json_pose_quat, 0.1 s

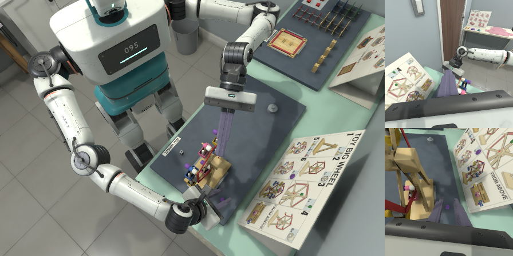R 627 -10 80, 0 64 -77, 100 -1 0, 32. L 562 15 331, 53 -64 -56, -70 -70 13, 0. Base. Camera 744 -178 972, -39 24 -89, 60 80 -5
{"right": {"position": [0.627, -0.010, 0.080], "rotation": [0.241, -0.666, -0.663, -0.243], "gripper": 0.032}, "left": {"position": [0.562, 0.015, 0.331], "rotation": [0.233, 0.827, -0.308, 0.409], "gripper": 0.000}, "base": [0.000, 0.000, 0.000]}

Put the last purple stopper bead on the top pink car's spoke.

{"right": {"rotation": [0.242, -0.667, -0.662, -0.242]}, "left": {"position": [0.581, 0.029, 0.308], "rotation": [0.331, 0.858, -0.194, 0.340]}}
